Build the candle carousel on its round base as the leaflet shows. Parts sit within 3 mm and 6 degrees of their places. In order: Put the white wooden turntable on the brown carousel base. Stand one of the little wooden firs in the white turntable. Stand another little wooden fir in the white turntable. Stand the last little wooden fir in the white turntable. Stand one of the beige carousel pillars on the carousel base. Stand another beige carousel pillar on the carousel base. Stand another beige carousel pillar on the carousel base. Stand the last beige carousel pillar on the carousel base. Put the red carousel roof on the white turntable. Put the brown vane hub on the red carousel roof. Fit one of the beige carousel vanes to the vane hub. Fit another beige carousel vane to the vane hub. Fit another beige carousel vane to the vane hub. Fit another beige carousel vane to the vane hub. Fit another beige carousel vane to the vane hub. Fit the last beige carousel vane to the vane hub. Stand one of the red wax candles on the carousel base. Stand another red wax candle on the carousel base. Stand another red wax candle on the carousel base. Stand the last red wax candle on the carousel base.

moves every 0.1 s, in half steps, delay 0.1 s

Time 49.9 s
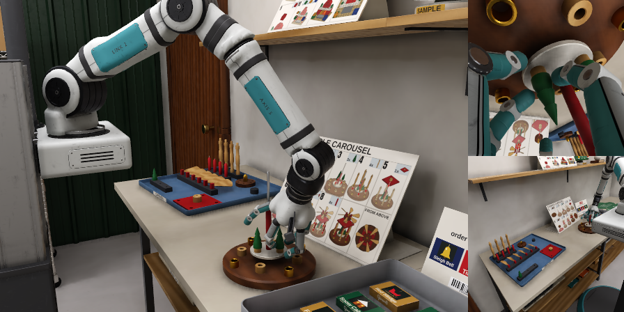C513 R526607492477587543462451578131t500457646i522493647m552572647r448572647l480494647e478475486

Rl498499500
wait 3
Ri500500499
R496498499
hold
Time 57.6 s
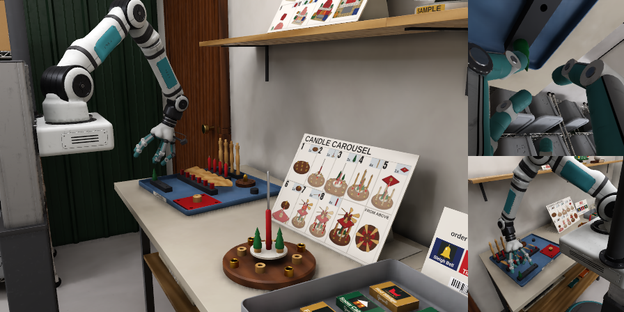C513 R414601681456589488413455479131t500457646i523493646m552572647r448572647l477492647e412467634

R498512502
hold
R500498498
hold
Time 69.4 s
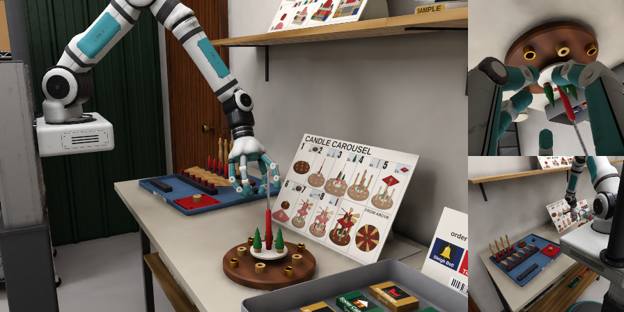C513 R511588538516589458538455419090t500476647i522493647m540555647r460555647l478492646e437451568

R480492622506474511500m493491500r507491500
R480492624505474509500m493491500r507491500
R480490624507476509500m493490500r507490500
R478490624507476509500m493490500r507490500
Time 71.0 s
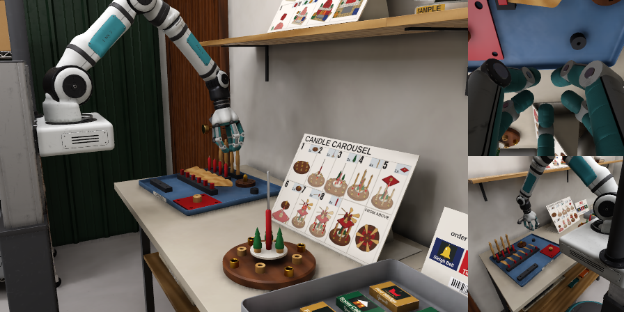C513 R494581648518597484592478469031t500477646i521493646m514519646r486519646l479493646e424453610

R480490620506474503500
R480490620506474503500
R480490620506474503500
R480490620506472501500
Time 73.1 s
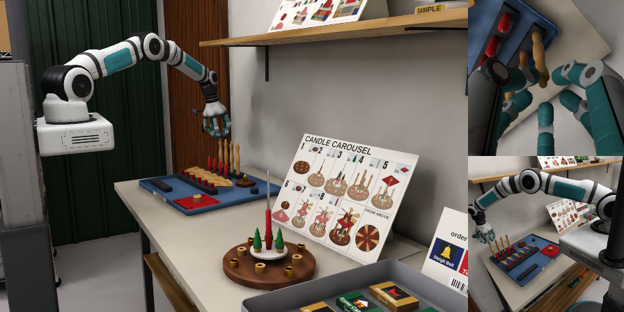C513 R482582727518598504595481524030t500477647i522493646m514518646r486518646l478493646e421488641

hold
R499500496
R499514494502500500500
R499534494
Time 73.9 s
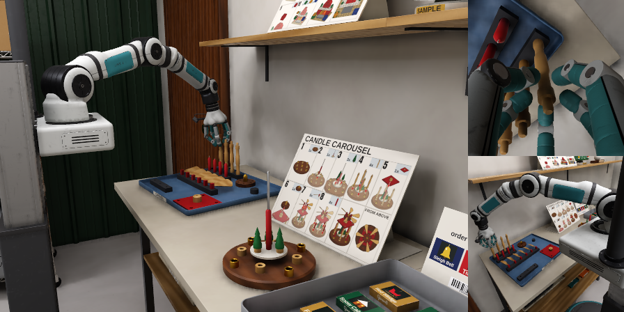C513 R482594727518598505595481524030t500477647i522493646m514518646r486518646l478493646e422493642

R500514498
R497504496
R497498496
hold
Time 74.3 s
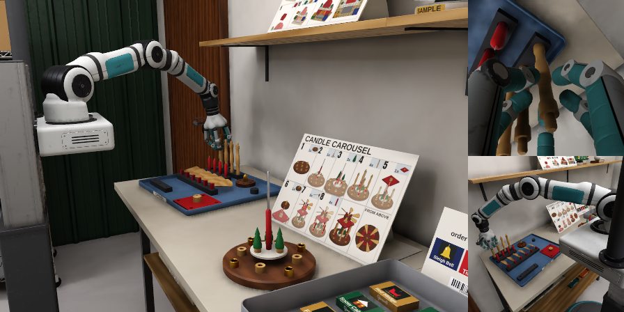C513 R482596727518598505595481524030t500477647i522493646m514518646r486518646l478493646e422495643

Rt500501500m499500500r501500500
Rt500505500i496501500m497497500r503497500l504501500
hold
Rt500505500m497496500r502496500l504502500
Rt500505500i496501500m497496500r503496500l504502500
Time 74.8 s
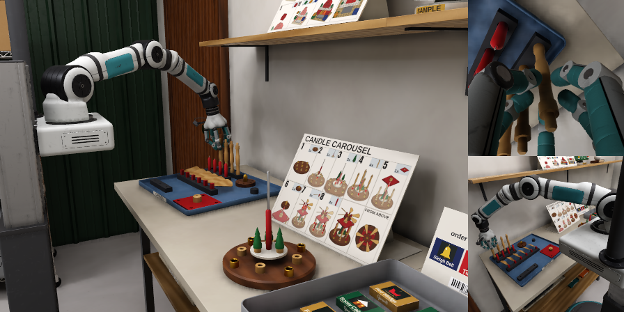C513 R482596727518598505595481524023t500481647i519494646m511516646r489516646l481493646e422495643

Rt500505500i496501500m497496500r503496500l504502500
Rt500505500i496501500m497496500r503496500l504501500
Rt500505500i496502500m497496500r503496500l505501500
Ri496502500m497496500r503496500l505501500
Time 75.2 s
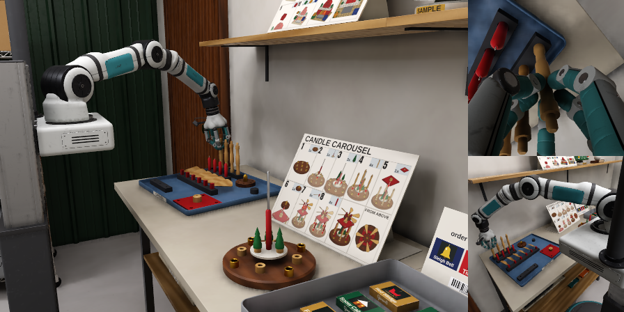C513 R482596727518598505595481524013t500487647i515495646m509512647r491512647l485495647e422495643

Rt500500499i496502500m500500499r500500499l505502500
Ri495501500m500500499r500500499l501501500
Rt500505498i496501498m496494497r504494497l505502498
Rt500512495i488504492m490486492r510487492l513504492
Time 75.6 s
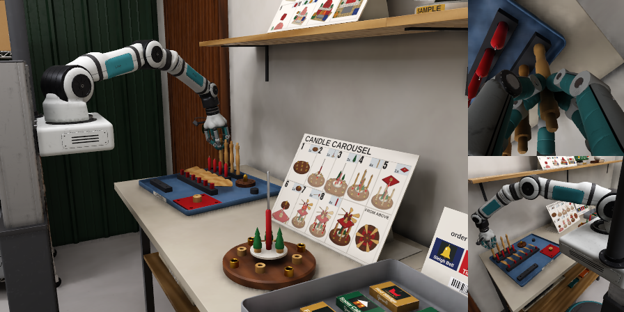C513 R482596727518598505595481524013t500487647i512496648m509512647r491512647l487496648e422495643

Rt500517491i481506486m486480486r514480486l521506485
Rt500518489i478507484m485479483r515479483l523507483
R499486496i479506485l522507484
R499472496r514480484l521507485
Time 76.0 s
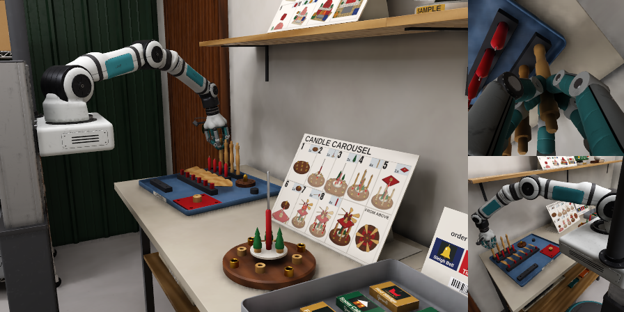C513 R482596727518598505595481524008t500489647i511497646m508510647r493511647l489496646e422494643

R500464498i480506486
R498464498
R497476496
hold
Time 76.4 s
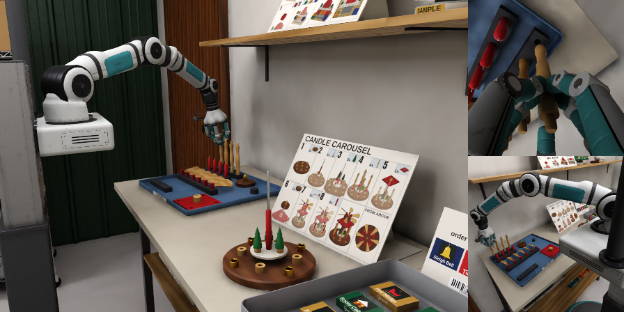C513 R482589727518598505595481524008t500489647i511497646m507510647r493511647l489496646e421491642

hold
hold
R489460475502504498500
R475424451502510500500
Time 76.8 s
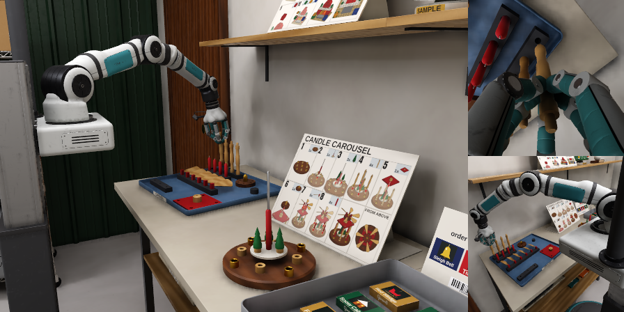C513 R482587725519598505595481523008t500489647i511497646m507510647r493511647l489496646e421486640

R462410428502514500500
R456422415502516500500
R452426410502518500500
R451426406502518502500
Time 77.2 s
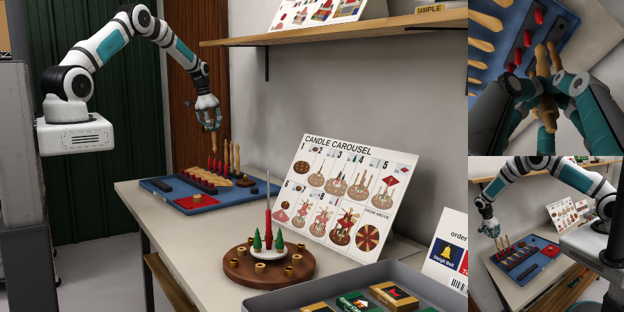C513 R473569708520598505597479511008t500489647i511497646m507510647r493511647l489496646e413460627

R453426403500520502500i481506487m485480483
R456430401500522502500
R462436394502524502500
R467442389502528502500
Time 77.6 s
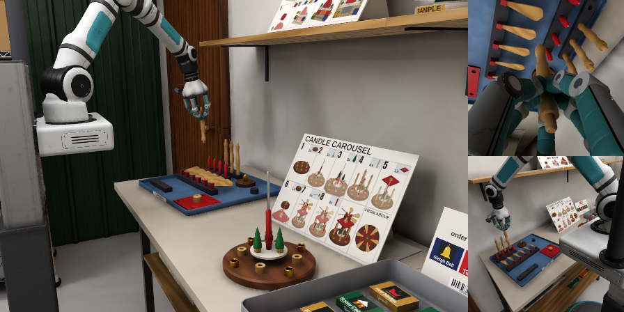C513 R463554687520598504598480495008t500489647i511497646m507510647r493511647l489496646e403442609

R474452382502532502500
R481460377503534504500
R491470374503536504500i481505487r515479483l520507486
R499478373501540504500
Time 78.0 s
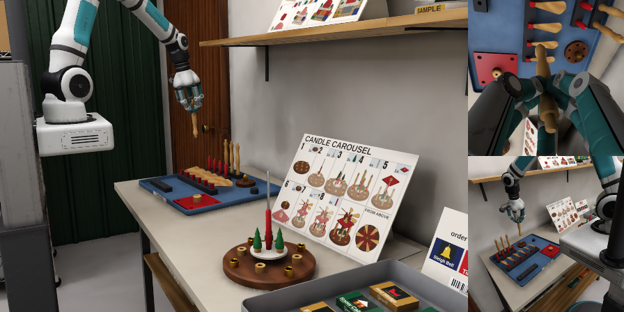C513 R459545661520598502594482470008t500489647i511496646m507510647r493510647l489496646e393432589

R503486372501542504500
R507492372503542504500
R509494370502542502500t500518488i482505488
R509494370500542502500
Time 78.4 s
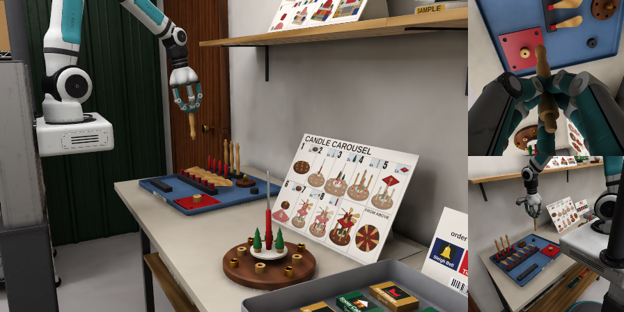C513 R460543633517598499580485442008t500489647i511496646m507510647r493510647l489496646e384429575

R509494372500542502500
R511494371500544502500
R513494369500544502500
R513496371500542500500
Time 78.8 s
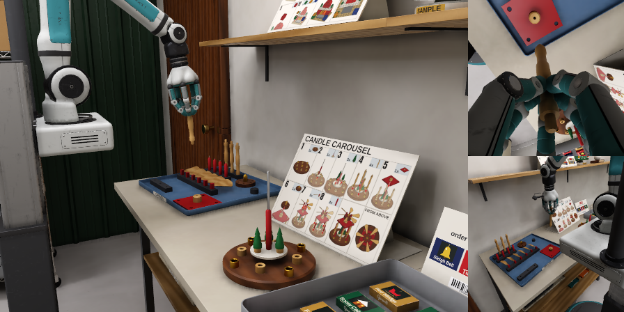C513 R462543605515599496558488419008t500489646i511496646m507510647r493510647l489496646e375428568

R519500372500540500500
R527504373500538500500
R538512376498536500500
R548522380498534502500
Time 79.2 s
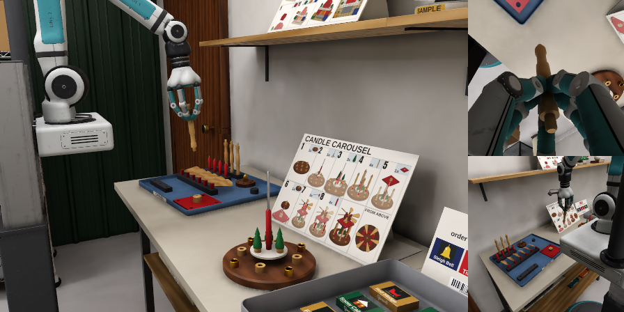C513 R467544578513599493533489406008t500489646i511496646m507510647r493510647l489496646e374428569

R560530389496530503500
R571536396496526503500
R578542403496520503500
R583548410496516503500
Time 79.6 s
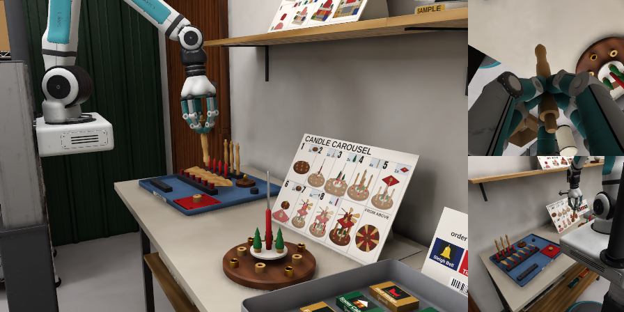C513 R481552555508599490514489402008t500489646i511496646m507510647r493510647l489496646e393430568

R588552416496514503500i483505489l519506487
R588552418496514503500
R588552418494514503500
R588552418494514503500
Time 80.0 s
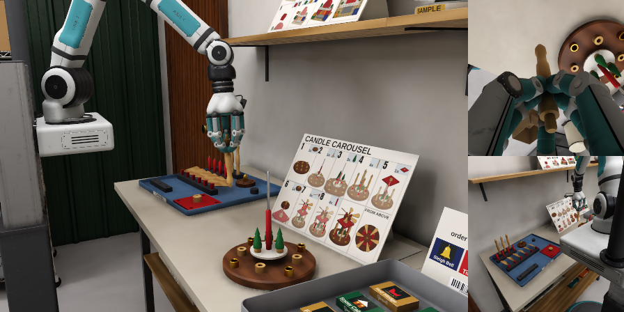C513 R499563538504599487504487401008t500489646i511496646m507510647r493510647l489496646e418438561

R588554420496514503500t500519488m484479482
R588554420496512503500
R584554420496512503500
R579556427496512501500
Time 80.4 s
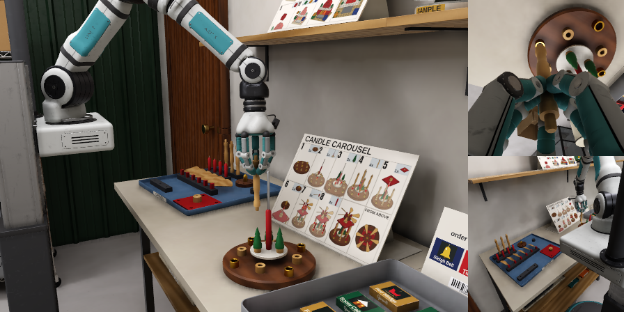C513 R518574520499599485494484401008t500489647i511496646m507510647r493510647l489496646e438454552

R556562448496508501500
R527564474
R509544491
Ri484504490r515478482
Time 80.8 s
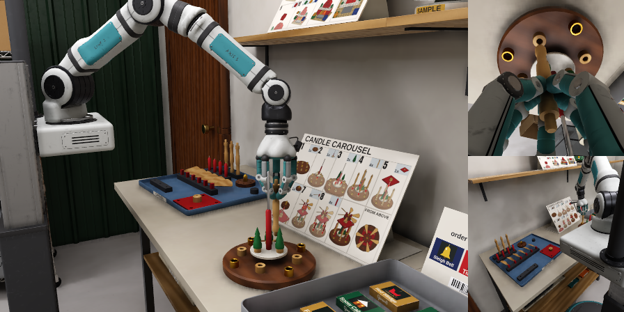C513 R526587513498599483491483402008t500489647i511496646m507510647r493510647l489496646e447466548

hold
hold
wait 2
R498498502
R497498504
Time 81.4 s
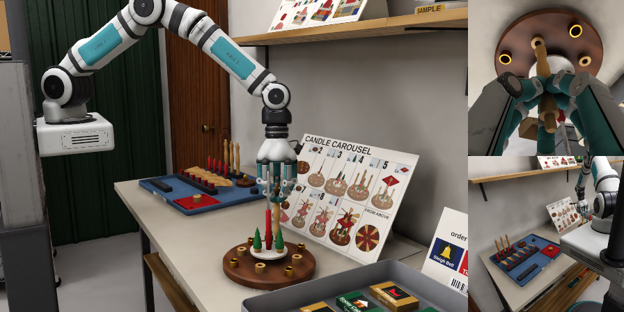C513 R526587513498599483491483402008t500489647i511496646m507510647r493510647l489496646e447466548

hold
hold
hold
R498500500
R496502501502502500500t501520487i485504491l518507488
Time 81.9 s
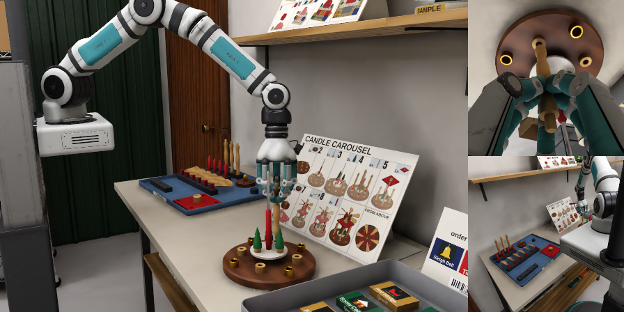C513 R526587513498599483491483402008t500489647i511496646m507510647r493510647l489496646e447466548

R496504501
R496506501
R496510503
R498514502
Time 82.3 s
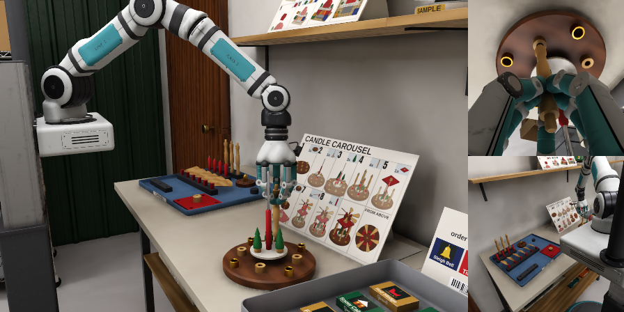C513 R525589513498599484490484402008t500489647i511496646m507510647r493510647l489496647e448467548

R498516500
R498514500
R496506501
hold
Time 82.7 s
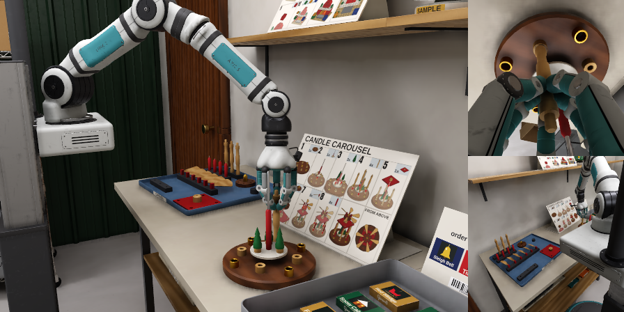C513 R525592513498599484490484402008t500489647i511496646m507510647r493510647l489496647e449469547

hold
R498500500
Rt501515491i489503494m487484487r512483487l514505492
Rt500505497i496501498m495494496r504494496l505502497
Rt500499500i501500500m501500500r500501500l499500500
hold
Rm500501500r500500499
Rt500499499i501500499m500500499r500500499l500500499
Rt500497499i503499499m501502499r498502499l497499499
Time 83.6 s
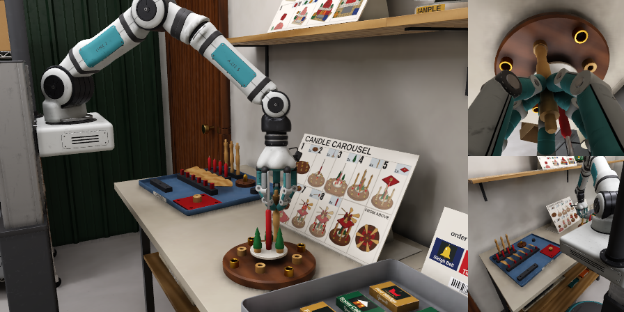C513 R525592513498599484490484402013t500487647i513496646m509512647r491513647l487496647e449469547

Rt500492500i507497500m503505499r496505500l493498500
Rt500490500i510497501m506508499r494507500l490496500
Ri507498501m504506500r496505500l493497500
Rt500497500
